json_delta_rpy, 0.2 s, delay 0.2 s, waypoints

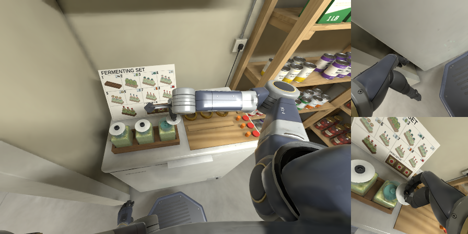R 455 -99 1030, 0 0 -100, 100 -9 0, 13, tips 15 33 123, 24 62 125, 6 61 124, -10 43 56, -22 42 51. L 171 236 521, 0 0 -100, -100 1 0, 96, tips 15 12 123, 21 -106 124, 4 -106 125, -13 -107 122, -28 -104 102. Base. Head -14 52. Camera 106 -19 1482, 60 -15 -79, -25 -97 0

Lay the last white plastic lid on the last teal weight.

{"right": {"position": {"x": -0.2, "y": 37.2, "z": -3.3}, "grip": 0.00, "thumb": {"thumb_x": 1.5, "thumb_y": 11.4, "thumb_z": -3.0}, "index": {"index_x": -1.6, "index_y": -7.5, "index_z": -2.0}, "middle": {"middle_x": 0.0, "middle_y": -5.5, "middle_z": -1.5}, "ring": {"ring_x": -0.3, "ring_y": -0.6, "ring_z": -0.1}, "little": {"little_x": 0.7, "little_y": -0.8, "little_z": 0.5}}, "left": {"position": {"x": 0.1, "y": 0.2, "z": -0.2}, "rotation": {"roll": -0.2, "pitch": 0.2, "yaw": 0.4}}, "base": {"forward": 0.6, "left": 0.5, "turn_left": 0.1}, "head": {"pan": 0.1, "tilt": -0.1}}
